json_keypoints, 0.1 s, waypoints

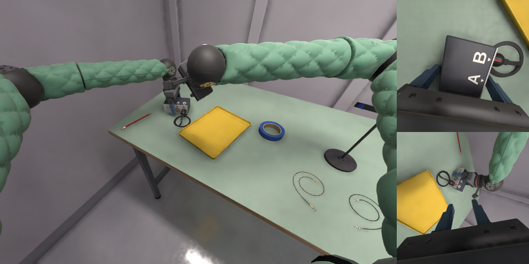R 659 -30 1109, 74 16 -66, 52 48 70, 42. L 881 34 876, -4 -12 -99, -97 25 0, 104. Camera 147 -9 1397, 71 -7 -70, -10 -99 0
{"right": {"points": [570.7, -49.4, 1187.7, 642.8, -45.2, 1087.0, 675.2, -15.2, 1130.5]}, "left": {"points": [885.9, 49.3, 994.8, 821.5, 50.1, 876.1, 941.5, 18.5, 875.6]}}

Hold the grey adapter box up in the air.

{"right": {"points": [572.1, -50.0, 1188.0, 643.4, -46.1, 1086.8, 676.2, -16.0, 1129.9]}, "left": {"points": [885.2, 49.1, 992.8, 855.0, 41.5, 873.7, 907.9, 27.1, 873.9]}}
